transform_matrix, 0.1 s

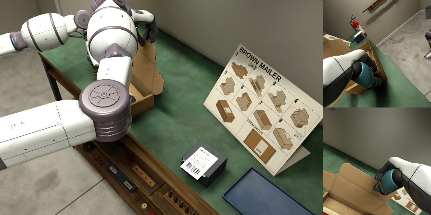R 911 -32 1119, 10 -3 -99, 98 -15 10, 0, tips 21 49 153, 30 68 154, 5 67 155. L 788 144 896, 0 1 -100, 16 99 1, 5, tips 22 -46 153, 30 -70 154, 6 -71 154. Base. Camera 243 -848 1866, 46 50 -73, 73 -69 -1
right matrix: 0.149 0.984 0.102 0.911 0.989 -0.147 -0.026 -0.032 -0.010 0.104 -0.994 1.119; gripper: 0.000; thumb: 0.021 0.049 0.153; index: 0.030 0.068 0.154; middle: 0.005 0.067 0.155
left matrix: -0.988 0.155 -0.002 0.788 0.155 0.988 0.012 0.144 0.004 0.011 -1.000 0.896; gripper: 0.005; thumb: 0.022 -0.046 0.153; index: 0.030 -0.070 0.154; middle: 0.006 -0.071 0.154
base: 0.000 0.000 0.000

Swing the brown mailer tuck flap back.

right matrix: 0.150 0.974 0.169 0.898 0.989 -0.145 -0.042 -0.030 -0.016 0.174 -0.985 1.119; thumb: 0.023 0.068 0.147; index: 0.030 0.057 0.149; middle: 0.006 0.059 0.152
left matrix: -0.988 0.156 -0.001 0.788 0.156 0.988 0.012 0.144 0.003 0.012 -1.000 0.896; gripper: 0.000; thumb: 0.023 -0.060 0.148; index: 0.029 -0.061 0.151; middle: 0.006 -0.067 0.152
